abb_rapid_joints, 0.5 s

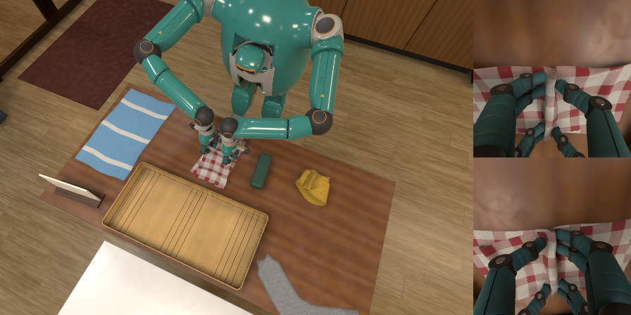R joints 89 36 -90 92 85 -70 -101, 442 -48 818, -1 0 -100, -100 7 1, 12, tips 0 -16 145, 12 14 146, -12 12 146. L joints 78 35 -76 91 -106 82 69, 451 53 817, 2 1 -100, 100 -6 1, 12, tips 0 13 146, 12 -15 146, -12 -17 146. Torso joints 478. Base. Camera 913 292 1878, -40 -18 -90, -42 91 0
T_ROB_R: MoveAbsJ [88.6,36.2,-90.0,92.3,84.8,-70.5,-100.7], vmax, fine, tool0;
T_ROB_R: g_MoveTo 12.5;
T_ROB_R: Set_thumb [0.0,-16.5,145.0];
T_ROB_R: Set_index [11.5,13.8,146.5];
T_ROB_R: Set_middle [-11.5,12.3,146.4];
T_ROB_L: MoveAbsJ [78.2,34.7,-75.5,91.2,-105.8,82.2,69.1], vmax, fine, tool0;
T_ROB_L: g_MoveTo 12.1;
T_ROB_L: Set_thumb [0.0,13.2,145.5];
T_ROB_L: Set_index [11.5,-15.0,146.5];
T_ROB_L: Set_middle [-11.5,-17.1,146.1];
Set_torso [478.2];
Set_base [0.0,0.0,0.0];

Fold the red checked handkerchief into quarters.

T_ROB_R: MoveAbsJ [88.4,36.1,-90.1,92.0,84.8,-70.4,-100.9], vmax, fine, tool0;
T_ROB_R: g_MoveTo 0.0;
T_ROB_R: Set_thumb [0.0,-12.7,145.7];
T_ROB_R: Set_index [11.5,5.8,146.7];
T_ROB_R: Set_middle [-11.5,3.6,147.0];
T_ROB_L: MoveAbsJ [78.0,34.7,-75.7,91.1,-106.1,82.0,69.1], vmax, fine, tool0;
T_ROB_L: g_MoveTo 0.0;
T_ROB_L: Set_thumb [0.0,7.0,145.8];
T_ROB_L: Set_index [11.5,-6.7,146.8];
T_ROB_L: Set_middle [-11.5,-10.3,146.4];
Set_base [0.0,-0.1,0.0];
